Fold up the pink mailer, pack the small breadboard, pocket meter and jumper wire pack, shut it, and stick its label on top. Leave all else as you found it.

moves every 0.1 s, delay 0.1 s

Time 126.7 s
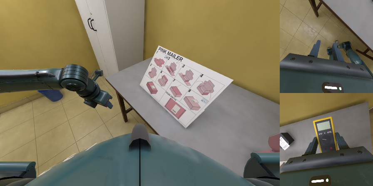C547 R690543314529593524564500423057e632530251 L459594317511597524591500459039e381534284 E500548

B452485469
B462488476
B474492484
B488497492
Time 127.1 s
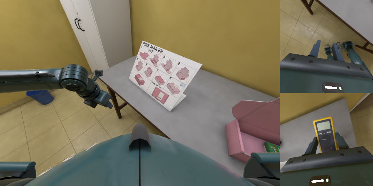C547 R690543314529593524564500423057e632530251 L459594317511596524591500459039e381534285 E500548

B497498497
B499496497
B497492495
B493488491
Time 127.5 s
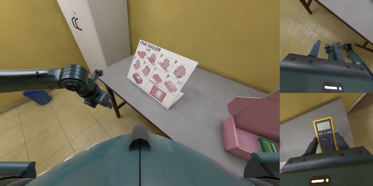C548 R690542314529593524564500423057e633529250 L459594317511597524591500459039e381534284 E500548

B491484488
B489480486
B487477484
B485474481
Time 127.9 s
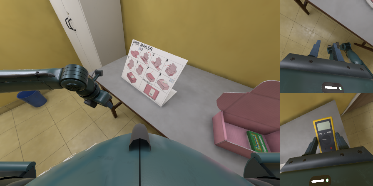C548 R690543314529593524564500423057e633530250 L459594317511597524591500459039e381534284 E500548

B484472479
B483469477
B481467476
B480465474
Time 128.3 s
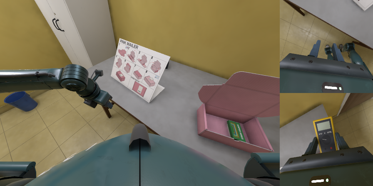C548 R690543314529593524564500423057e633530250 L459594317511597524591500459039e381534284 E500548

B479463473
B478461472
B478461472
B478461471
